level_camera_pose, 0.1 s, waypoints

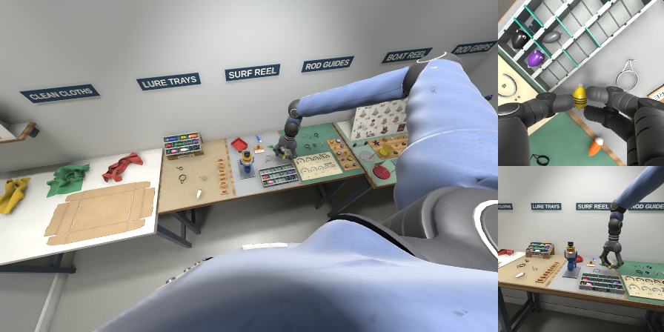R 225 866 649, 0 100 -1, -85 1 53, 13, tips 0 -21 159, 15 15 161, -15 15 161. Head -15 56. Camera 937, 0 83 55, 100 0 0
R556717412500600499415501553013t500500500i500500500m500500500 E500500

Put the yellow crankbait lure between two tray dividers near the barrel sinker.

R554716409500600499400500507000t500506496i500493496m500494497
